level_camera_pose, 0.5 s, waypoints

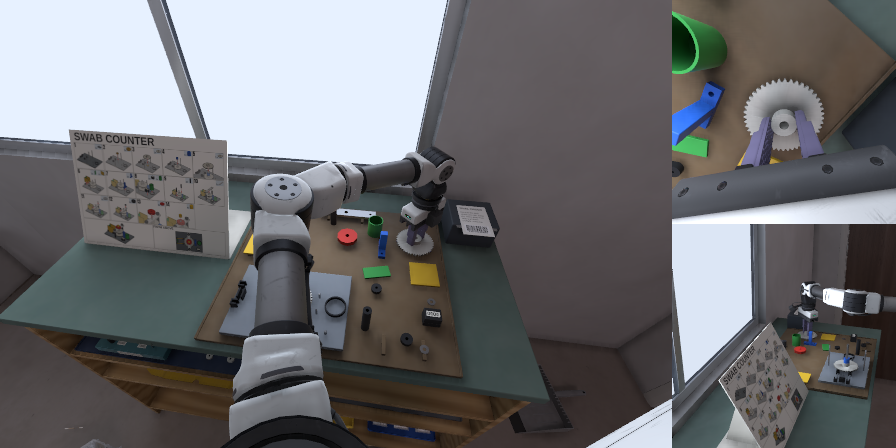R 215 562 541, 1 100 0, 79 -1 61, 29. Base. Head -20 43. Camera 595, 0 69 73, 100 0 0
R554641385501600500579499561029 B500500500 E500500

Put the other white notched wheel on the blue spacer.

R544617380501600500579499561000 E499500
